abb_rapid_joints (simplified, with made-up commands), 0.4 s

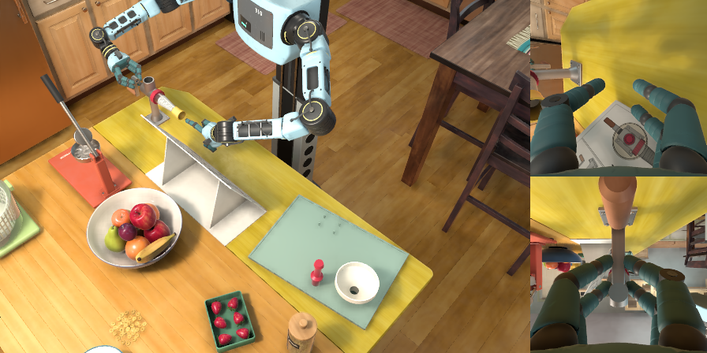R joints 42 52 -48 56 -52 92 -17, 479 -285 123, -11 89 -45, -99 -12 0, 8, tips 19 -12 131, 19 12 131, -19 15 131, -19 -16 131. L joints 61 56 -93 106 110 -39 -52, 403 75 69, -3 -72 -70, -21 69 -70, 31, tips 18 24 131, 19 -23 131, -19 -84 120, -19 24 131. Torso joints 857. Base. Camera 1016 1174 1360, -40 -49 -77, -78 62 1
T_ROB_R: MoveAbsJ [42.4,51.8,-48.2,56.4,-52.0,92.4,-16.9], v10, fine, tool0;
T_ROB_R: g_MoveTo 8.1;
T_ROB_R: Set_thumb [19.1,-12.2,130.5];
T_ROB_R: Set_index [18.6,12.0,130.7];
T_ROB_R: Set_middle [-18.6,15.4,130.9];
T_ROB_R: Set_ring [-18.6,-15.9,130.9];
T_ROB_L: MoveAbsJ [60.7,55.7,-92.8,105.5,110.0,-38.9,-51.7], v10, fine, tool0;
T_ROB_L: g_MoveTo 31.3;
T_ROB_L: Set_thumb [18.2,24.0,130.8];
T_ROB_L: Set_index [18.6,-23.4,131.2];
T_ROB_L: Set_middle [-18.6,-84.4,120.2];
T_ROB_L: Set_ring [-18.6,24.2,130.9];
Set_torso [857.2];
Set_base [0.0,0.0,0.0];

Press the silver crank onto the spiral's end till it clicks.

T_ROB_R: MoveAbsJ [41.8,52.3,-48.1,58.8,-51.8,91.0,-15.7], v30, fine, tool0;
T_ROB_R: g_MoveTo 0.0;
T_ROB_R: Set_thumb [18.6,10.2,119.2];
T_ROB_R: Set_index [17.6,-23.0,106.6];
T_ROB_R: Set_middle [-19.6,-21.6,106.9];
T_ROB_R: Set_ring [-19.6,18.5,110.7];
T_ROB_L: g_MoveTo 31.7;
T_ROB_L: Set_index [18.6,-23.2,130.8];
T_ROB_L: Set_middle [-18.6,-91.5,115.9];
T_ROB_L: Set_ring [-18.6,24.3,130.8];
